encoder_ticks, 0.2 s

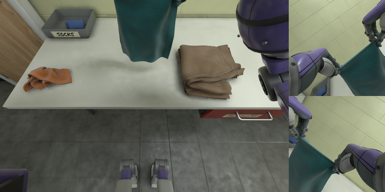R joints 90 32 -35 128 30 -97 44, 549 -93 1117, 46 9 -88, 87 16 47, 0, tips 15 39 126, 22 52 126, 5 50 125, -13 47 122. L joints 141 48 -96 128 44 -71 82, 548 83 1119, 46 -8 -88, -87 15 -47, 0, tips 15 -44 124, 23 -53 126, 4 -42 123, -13 -47 122. Torso joints 392. Base. Head 0 62. Camera 163 0 1252, 47 0 -88, 0 -100 0
3068,2409,1648,3507,2390,945,2547,0,15,39,126,22,52,126,5,50,125,-13,47,122,3656,2596,955,3505,2552,1239,2978,0,15,-44,124,23,-53,126,4,-42,123,-13,-47,122,392,0,0,2048,2049,2754

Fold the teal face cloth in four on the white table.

3066,2411,1650,3507,2390,946,2547,0,20,83,101,18,24,112,5,38,119,-13,47,122,3656,2597,954,3504,2552,1240,2977,0,21,-82,100,17,-24,111,5,-36,119,-13,-47,122,392,0,0,2048,2049,2754
